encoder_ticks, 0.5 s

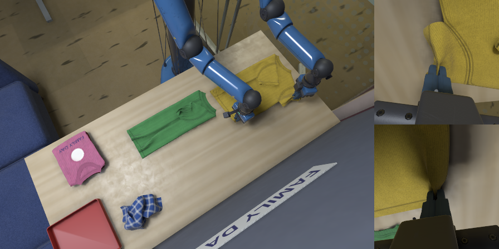R joints -17 25 65 0 -90 -74, 561 -69 25, 0 0 -100, 100 1 0, 4. L joints 2 28 65 0 -88 -116, 620 234 53, 8 0 -100, -91 41 -8, 4. Torso joints 736. Base. Camera 714 -448 993, -25 15 -96, 51 86 0
1855,2330,2786,2048,1028,1211,4,2071,2366,2783,2051,1050,724,4,736,0,0,2048

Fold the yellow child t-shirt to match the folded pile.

1852,2309,2837,2048,998,1214,6,2073,2277,2979,2053,981,838,5,736,0,0,2048
